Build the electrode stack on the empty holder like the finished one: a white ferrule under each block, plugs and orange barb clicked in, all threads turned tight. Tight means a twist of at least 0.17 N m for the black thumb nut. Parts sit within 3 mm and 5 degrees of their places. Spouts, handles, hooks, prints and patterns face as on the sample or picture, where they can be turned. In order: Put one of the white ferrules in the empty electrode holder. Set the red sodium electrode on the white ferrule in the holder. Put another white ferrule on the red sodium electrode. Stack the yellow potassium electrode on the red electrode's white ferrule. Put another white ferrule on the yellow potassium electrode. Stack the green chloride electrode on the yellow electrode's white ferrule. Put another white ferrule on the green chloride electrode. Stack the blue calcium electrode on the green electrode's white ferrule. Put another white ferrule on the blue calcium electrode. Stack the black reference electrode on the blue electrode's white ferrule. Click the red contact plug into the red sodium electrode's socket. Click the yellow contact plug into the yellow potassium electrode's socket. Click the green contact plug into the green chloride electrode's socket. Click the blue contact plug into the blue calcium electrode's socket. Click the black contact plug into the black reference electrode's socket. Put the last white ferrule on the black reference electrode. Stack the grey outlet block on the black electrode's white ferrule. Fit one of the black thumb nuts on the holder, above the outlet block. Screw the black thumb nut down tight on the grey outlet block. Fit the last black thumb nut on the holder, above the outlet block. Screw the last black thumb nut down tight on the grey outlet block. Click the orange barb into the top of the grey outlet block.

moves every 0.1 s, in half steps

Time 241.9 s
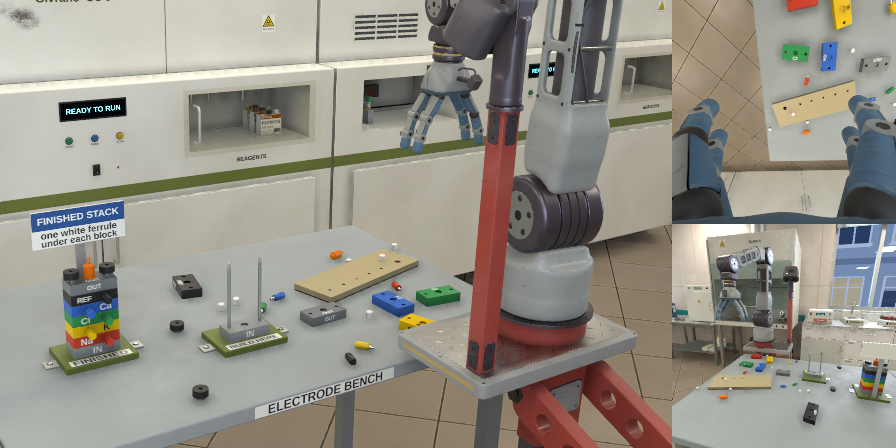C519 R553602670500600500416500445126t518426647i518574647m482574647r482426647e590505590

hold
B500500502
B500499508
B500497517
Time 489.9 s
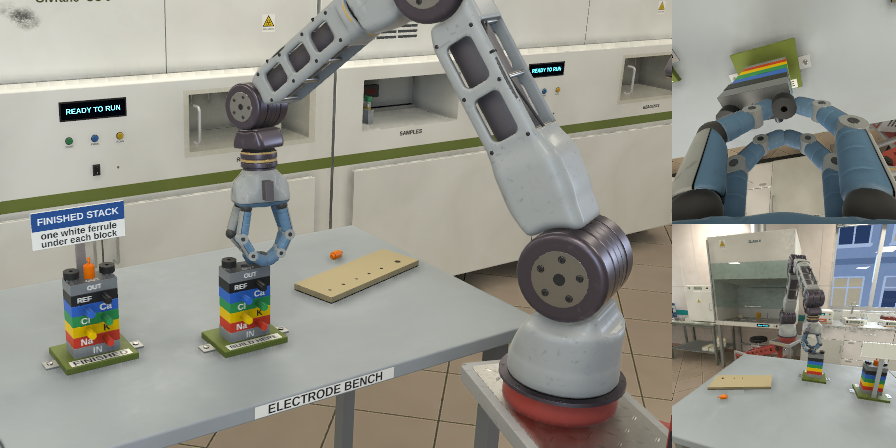C519 R473637604505599487596499529016t517485645i518516645m482504641r482496642e534522568

hold
hold
hold
hold
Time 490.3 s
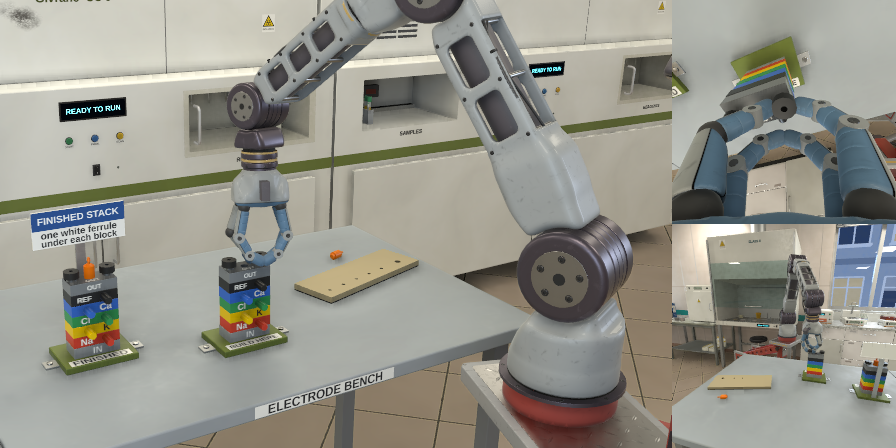C519 R473637604504599487597499525016t517485645i518516645m482504641r482496642e534522568

R496500500500522500500
R492500500500540500500t502537476i499449459
R494500500500530500500i499449459
R496500502500512500500i499449459
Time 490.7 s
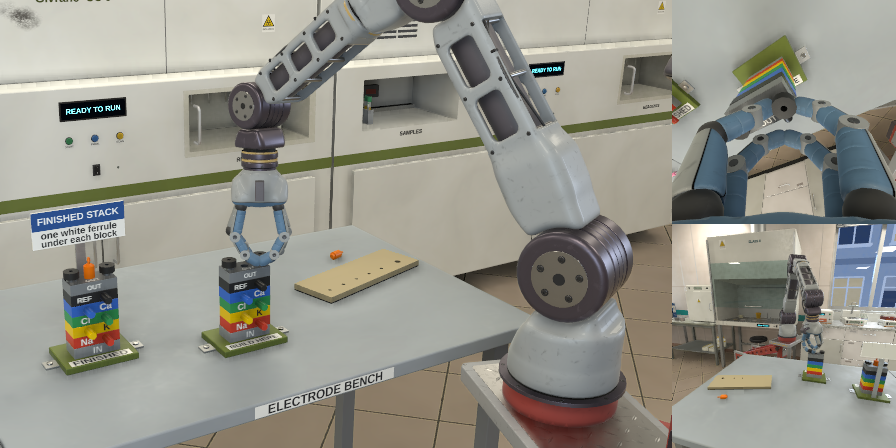C519 R472637604502599487600499506016t518485645i518516645m482504641r482496642e535522568

R498500502i499449459
Ri499449459
Rt501530483i499457472m500468477r500532476
Rt500511496i499483494m500488494r500513494
R498500502500502500500t500499500i500500501m500499500r500501500
Rm500500499r500500499
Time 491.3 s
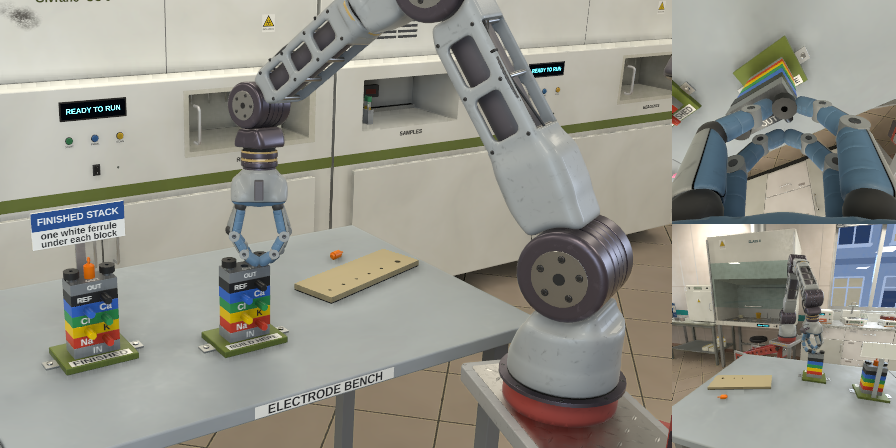C519 R472637604502599487600499505020t517483646i518519647m482506643r482494643e535522568

Ri500500499m500500499r500500499
Rt500499500m500500499r500500499
R500500500500492500500t500497500i500501499m500501500r500498500
R506500500500454500500t501494500i500504500m500508502r500492502
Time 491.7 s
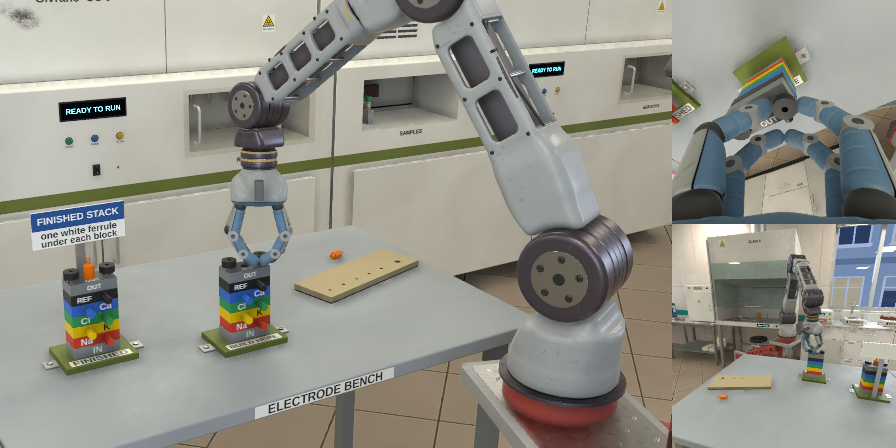C519 R472637604502599487599499510024t517481646i518520646m482508642r482492642e534522568

R512500503500412500500t501493501i500505500m500512503r500488503
R516500505500390500500t501496501m500512503r500488503
R514500507500392500500i500501500m500509503r500491502
R508500504500430500500
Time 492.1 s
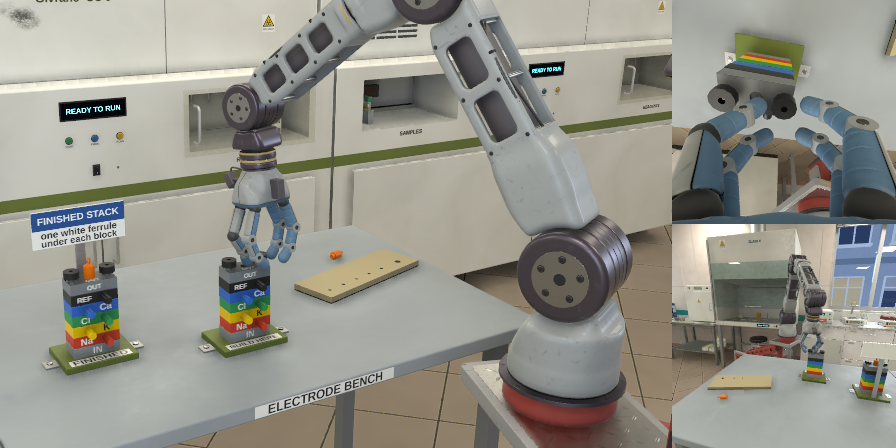C519 R475637605510599492567499574033t519476646i518524646m482521646r482479646e533522568

R502500502t500501500m500503501r500497501
R500502500500496500500
Rt500501500
Rt500502500m500498500r500501500
Rt500505500i500496500m500495500r500505500
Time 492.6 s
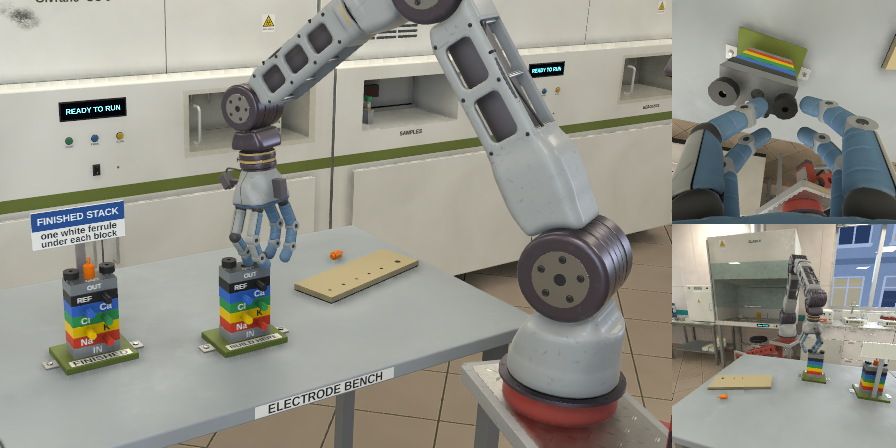C519 R475637605511599492563499578031t519477646i518524646m482522646r482478646e533522568

Rt500508500i500492500m500491500r500508500
Rt500510500i500490500m500495500
R500500502500502498500t500505500i500499500m500495500r500505500
R500502502500504498500t500507499i500501499m500496500r500504500
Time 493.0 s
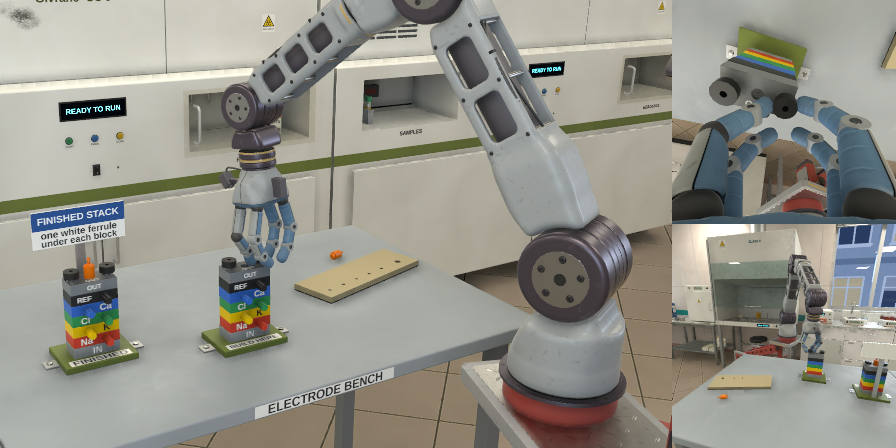C519 R475637605511599492564499577022t518482647i518520647m482515647r482485647e533522568

R500504500500514500500t500506498i500491497m500493498r500507498
R496504496500550500500t500522489i500468485m500473485r500527485
R492504496500580498500t500535479i500452469m500458469r500542469
R492502496500562498500t500538474i500449461m500460465r500540466
